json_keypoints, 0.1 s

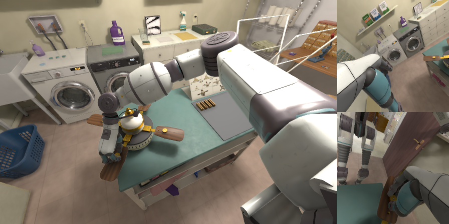R 494 69 118, -1 1 -100, -76 65 1, 12, tips 18 38 152, 33 69 154, 7 73 154. L 455 478 558, 0 0 -100, -100 0 0, 119, tips 21 14 152, 30 -130 154, 6 -130 154. Base. Head -25 46. Camera 152 -33 684, 63 -29 -72, -42 -91 0
{"right": {"points": [495.1, 68.3, 238.3, 506.5, 58.5, 118.2, 481.8, 79.4, 118.5], "thumb": [17.7, 38.0, 152.2], "index": [33.1, 68.5, 153.9], "middle": [6.9, 73.0, 154.3]}, "left": {"points": [454.5, 477.8, 677.7, 385.3, 477.9, 557.5, 524.3, 477.8, 557.9], "thumb": [21.4, 13.5, 151.9], "index": [29.9, -129.6, 153.6], "middle": [5.8, -130.1, 154.5]}, "base": [0.0, 0.0, 0.000], "head": [-0.437, 0.804]}

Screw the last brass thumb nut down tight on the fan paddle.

{"right": {"points": [492.8, 65.6, 238.3, 499.5, 59.7, 118.3, 484.3, 72.7, 118.4], "thumb": [33.6, 68.9, 141.2], "index": [30.5, 57.1, 149.3], "middle": [7.1, 53.3, 143.9]}, "left": {"points": [454.0, 476.9, 677.9, 384.8, 477.0, 557.7, 523.8, 476.9, 558.1]}, "base": [-0.1, -0.2, 0.000], "head": [-0.436, 0.804]}
